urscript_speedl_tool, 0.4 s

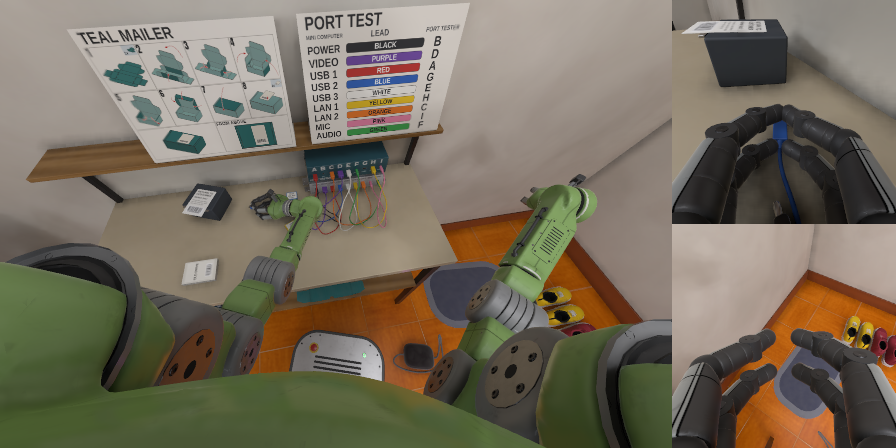R 653 575 428, 55 67 50, 68 0 -74, 13, tips 18 -14 147, 18 14 146, -18 15 147, -18 -15 147. L -308 710 522, -88 34 33, 35 0 94, 0, tips 18 3 147, 18 -6 148, -18 -13 148, -18 6 147. Base. Camera 737, 0 85 52, 100 0 0

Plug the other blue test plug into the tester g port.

speedl(in_tool([0.000, -0.001, -0.001, 0.00, 0.00, 0.00]), a=5) # right
rq_move(230) # right
set_thumb([0.000, 0.000, 0.000]) # right
set_index([0.000, 0.000, 0.000]) # right
set_middle([0.000, 0.000, 0.000]) # right
set_ring([0.000, 0.000, 0.000]) # right
speedl(in_tool([0.091, -0.002, -0.032, 0.00, 0.00, 0.00]), a=5) # left
rq_move(255) # left
set_thumb([0.000, -0.008, -0.007]) # left
set_index([0.000, 0.010, -0.010]) # left
set_middle([0.000, 0.010, -0.010]) # left
set_ring([0.000, -0.010, -0.010]) # left
set_base([0.000, 0.000, 0.000])
